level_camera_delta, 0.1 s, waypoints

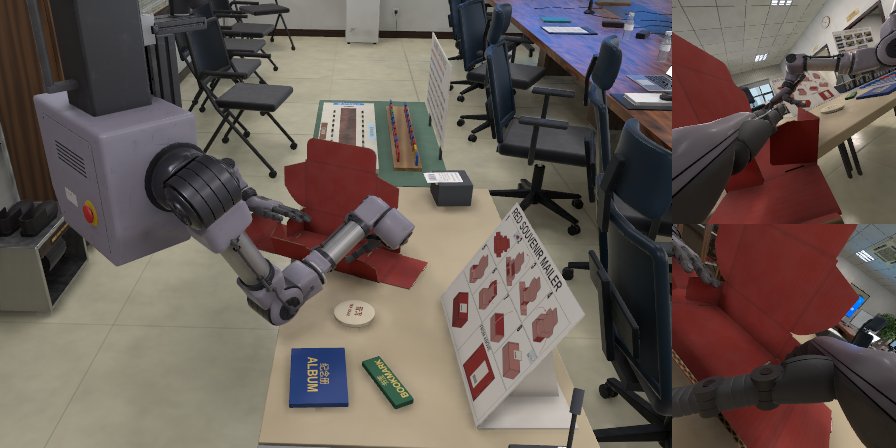R 127 846 1388, -8 97 22, 15 -21 97, 96, tips 97 -21 81, 25 100 125, 5 154 101, -20 144 97, -44 122 85. L -155 861 1515, 34 82 -47, -83 49 25, 30, tips 56 -104 75, 30 -143 97, 5 -153 102, -20 -145 98, -45 -124 83. Base. Camera 1664, 1 47 88, 100 -1 0

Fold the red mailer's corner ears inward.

R501506501501500499500t500500500i500500500m500499500r500500500l500500500 L502500501501500501499t500500500i500500500m500501500r500500499l500500497 B500499500
